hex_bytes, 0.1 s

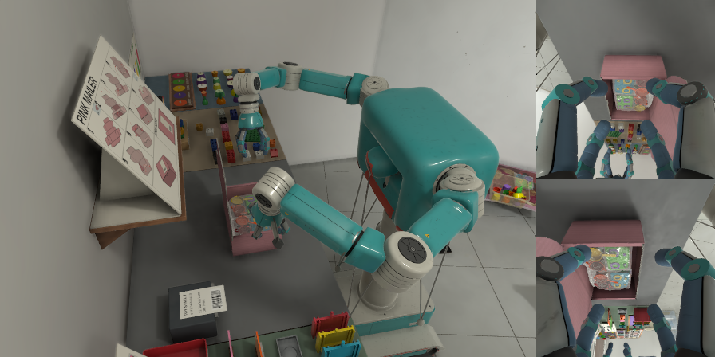R -46 745 1038, 9 92 -38, 82 -28 -50, 85, tips 0 -53 123, 47 0 123, 0 45 123, -44 0 123. L 1 726 693, -6 91 41, -55 31 -78, 56, tips 0 37 123, 33 0 123, 0 -33 123, -33 0 123. Base. Camera 1721, 0 64 77, 100 0 0

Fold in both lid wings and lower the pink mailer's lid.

7877237647907B880B7A08008298017CC8007FF8007D38008278008007498547F685E7B7800A9C8007F27FB7F2800800800810800810800800800800800
